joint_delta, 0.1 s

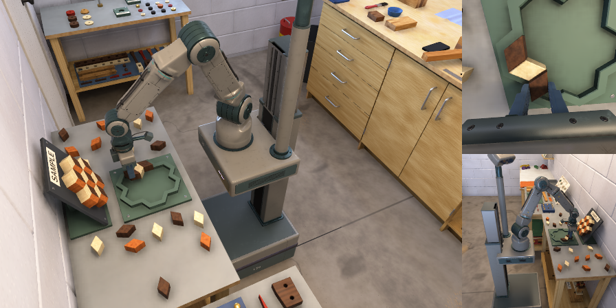R joints -36 24 -33 117 19 44 -8, 490 60 56, 0 0 -100, 1 100 0, 30. Torso joints 481. Base. Camera 531 964 993, -31 -64 -71, -91 42 2

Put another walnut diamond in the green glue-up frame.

R506508507505508487493490 B500500500
